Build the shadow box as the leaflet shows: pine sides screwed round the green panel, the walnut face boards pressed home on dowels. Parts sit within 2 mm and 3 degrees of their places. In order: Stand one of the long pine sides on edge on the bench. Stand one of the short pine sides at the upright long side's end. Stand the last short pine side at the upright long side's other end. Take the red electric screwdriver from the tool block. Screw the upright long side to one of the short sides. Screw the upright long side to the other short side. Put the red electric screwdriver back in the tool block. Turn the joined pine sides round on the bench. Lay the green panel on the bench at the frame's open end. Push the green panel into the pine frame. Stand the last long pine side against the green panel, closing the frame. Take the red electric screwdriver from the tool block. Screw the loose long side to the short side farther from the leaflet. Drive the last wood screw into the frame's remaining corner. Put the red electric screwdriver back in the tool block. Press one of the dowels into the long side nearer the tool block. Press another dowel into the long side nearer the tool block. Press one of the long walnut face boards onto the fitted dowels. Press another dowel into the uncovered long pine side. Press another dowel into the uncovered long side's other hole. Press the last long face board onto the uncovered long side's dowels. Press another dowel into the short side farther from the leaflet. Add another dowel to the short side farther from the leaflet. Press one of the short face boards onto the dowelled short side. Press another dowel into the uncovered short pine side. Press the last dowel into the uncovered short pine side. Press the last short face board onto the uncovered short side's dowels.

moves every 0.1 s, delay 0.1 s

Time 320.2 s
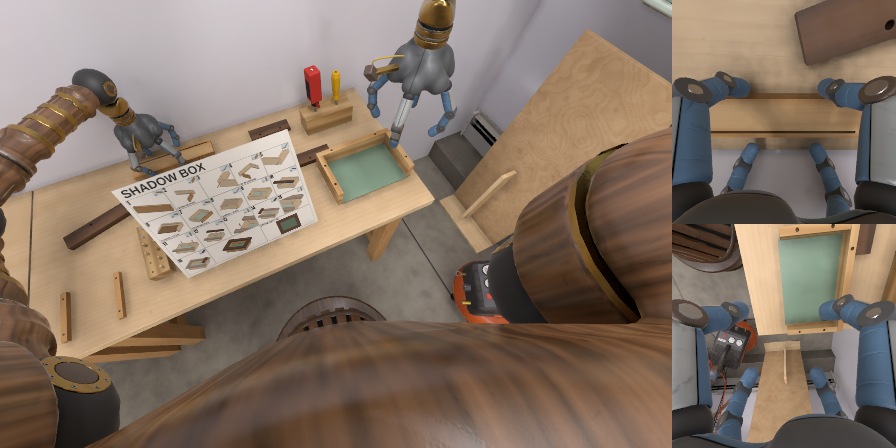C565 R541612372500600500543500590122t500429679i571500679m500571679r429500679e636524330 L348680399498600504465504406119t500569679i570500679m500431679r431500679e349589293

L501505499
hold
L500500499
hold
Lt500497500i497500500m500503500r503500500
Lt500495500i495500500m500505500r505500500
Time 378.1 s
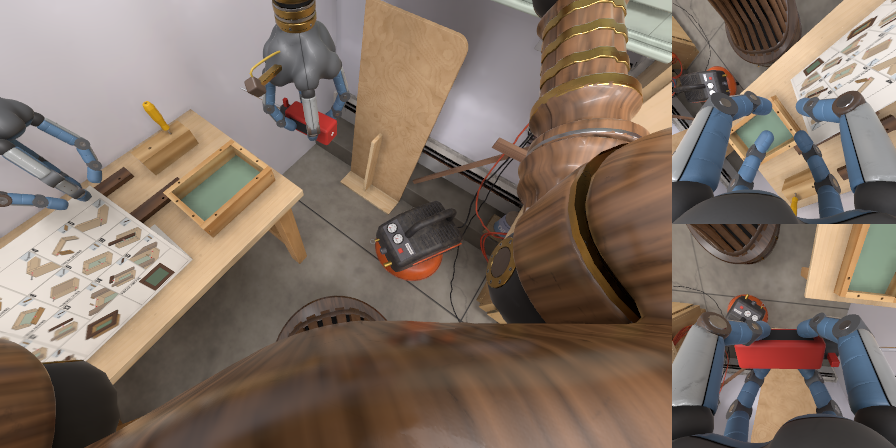C565 R486598356501600499480501598056t500462677i537499678m500539677r462501677e585544369 L375602318528594480444499417050t500535679i535500679m500466678r466500678e326548228

Rt496530484 B500497472
Rt496530484 B500498480
Rt496530484 B500498488
Rt496530484
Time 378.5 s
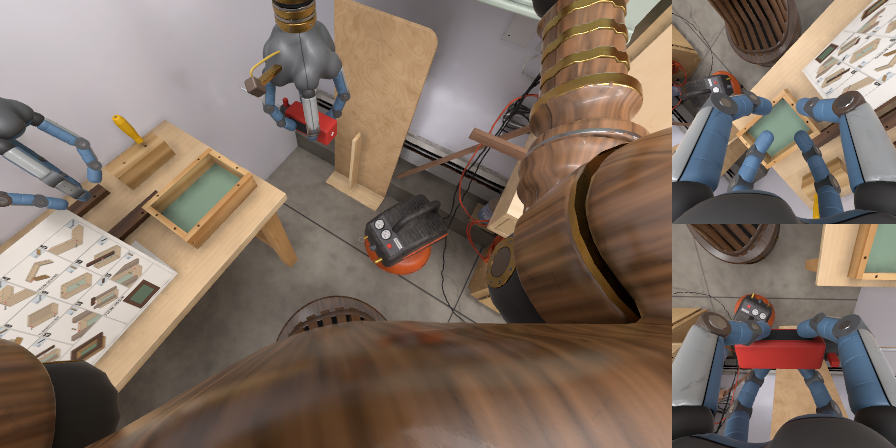C565 R486598356501600499480501598056t500462677i537499678m500539677r462501677e588544368 L375602318528594480444499417050t500535679i535500679m500466678r466500678e327548231

Rt496530484
Rt496530484
Rt496530484
Rt496530484
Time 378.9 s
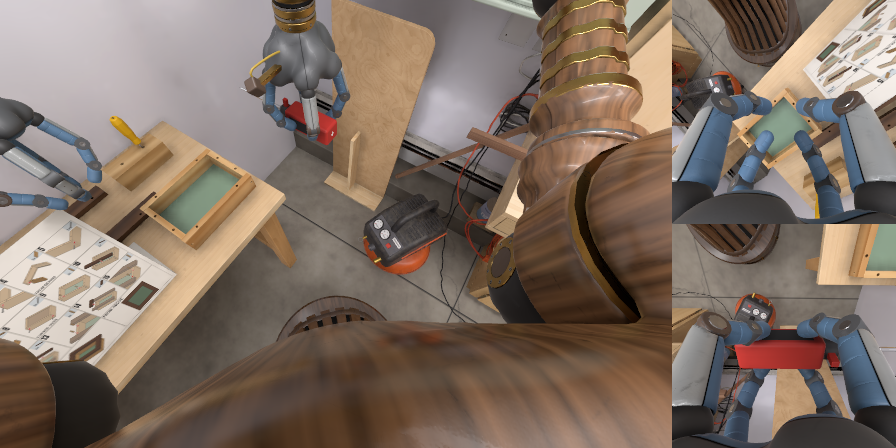C565 R486598356501600500480501598056t500462677i537499678m500539677r462501677e588544368 L375602318528594481444500417050t500535679i535500679m500466678r466500678e327548231

Rt496530484
Rt496530484
Rt496530484
Rt496530484
Rt496530484
Rt496530484 Lt500497501i502500500m500502501r498500500
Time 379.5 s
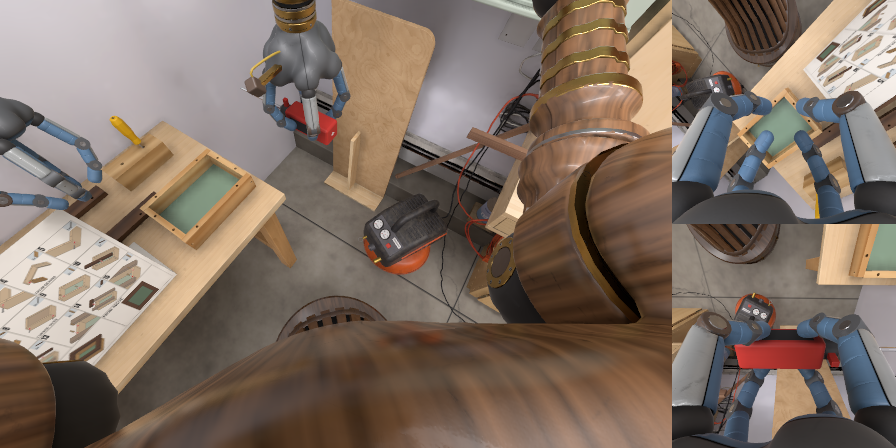C565 R486598356501600499480501598056t500462677i537499678m500539677r462501677e588544368 L375602318528594481444500417050t500535679i535500679m500466678r466500678e327548231

Rt496530484
Rt496530484 Lt500497501i502500500r498500500
Rt496530484 Lt500497501i502500500m500502501r498500500
Rt496530484 Lt500497500i503500499m500502500r498500499
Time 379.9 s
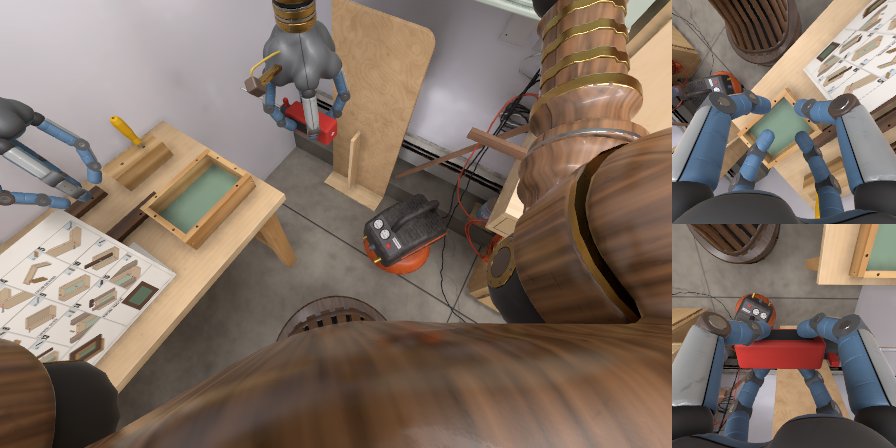C565 R486598356501600499480501598056t500462677i537499678m500539677r462501677e588544368 L375602318528594481444500417045t500532680i537500679m500467679r464500679e327548231

Rt496530484 Lt500496500i503500500m500502501r498500500
Rt496530484 Lt500495499i504500500m500502500r498500499
Rt496530484 Lt500495499i504500501m500502500r497500500
Rt496530484 Lt500495499m500502500
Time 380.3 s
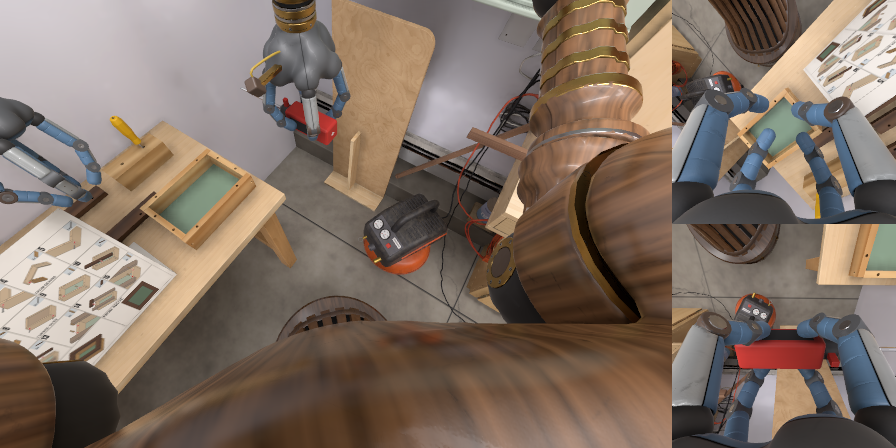C565 R486598356501600499480501598056t500462677i537499678m500539677r462501677e588544368 L375602318528594481444500417038t500526680i540500679m500469680r462500678e327548231

Rt496530484 Li501500500m500502500r496500500
Rt496530484 Lm500503500
Rt496530484 Lm500503500r496500501
Rt496530484 Lm500503500r496500501
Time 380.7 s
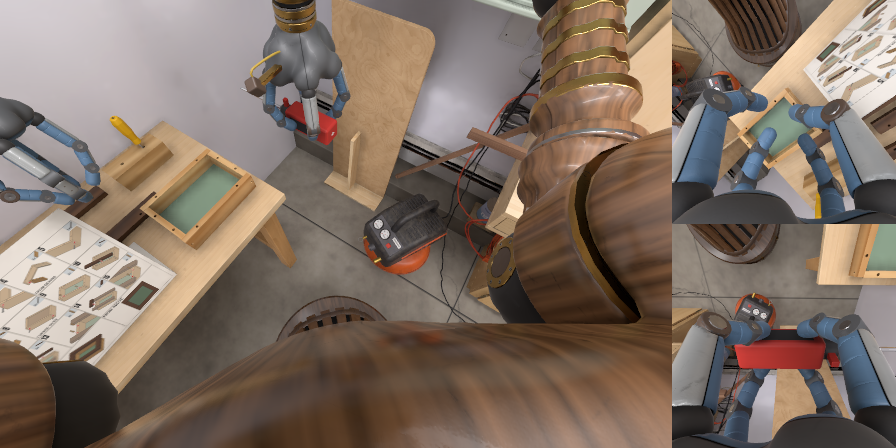C565 R486598356501600499480501598056t500462677i537499678m500539677r462501677e588544368 L375602318528594481444500417031t500522679i542500679m500472680r458500678e327548231

Rt496530484 Lm500504499r496500501
Rt496530484 Lm500504499r497500500
Rt496530484 Lr497500500
Rt496530484 Lm500502499r497500500
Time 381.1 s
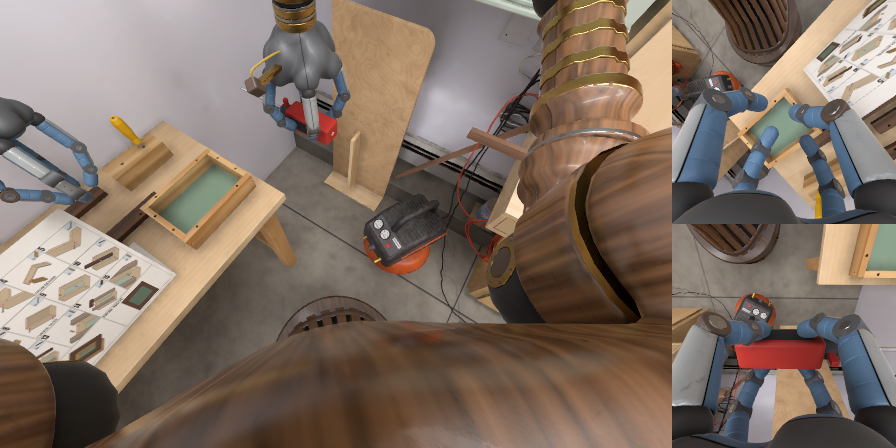C565 R486598356501600499480501598056t500462677i537499678m500539677r462501677e588544368 L375602318528594481444500417027t500522679i542500679m500476680r453500679e327548231

Rt496530484 Lr496500500
Rt496530484 Lr496500500
Rt496530484 Lr496500500
Rt496530483i457522471 Lr496500500
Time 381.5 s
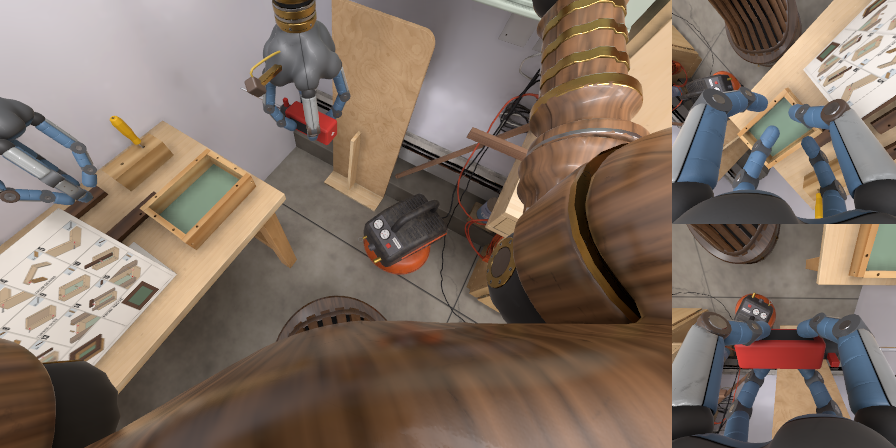C565 R486598356501600499480501598056t500462677i537499678m500539677r462501677e588544368 L375602318528594481444500417025t500522679i542500679m500478679r448500679e327548231

Rt496530483 Lr497500500
Rt496530484
Rt496530484
Rt496530484
Rt496530484
R501500499t496530484 L502500501
R500509496t496530484 L505506510
